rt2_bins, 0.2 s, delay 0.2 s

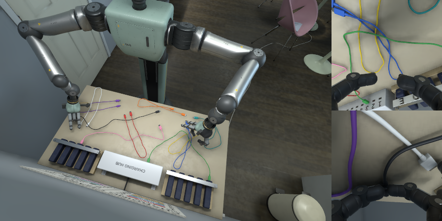R 512 -362 9, 46 -17 -87, 70 68 23, 2, tips 0 -12 128, 23 79 144, 0 8 130, -23 83 143. L 464 440 138, 20 -15 -97, 63 78 1, 25, tips 0 23 129, 23 -103 129, 0 -20 131, -23 -103 129. Base. Camera 768 305 966, -46 -8 -89, -26 96 5

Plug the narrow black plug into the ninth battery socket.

0 128 128 128 128 128 128 255 128 128 128 128 128 128 128 128 128 128 128 128 128 128 128 128 128 128 204 128 128 128 128 128 128 128 128 128 128 128 128 128 128 128
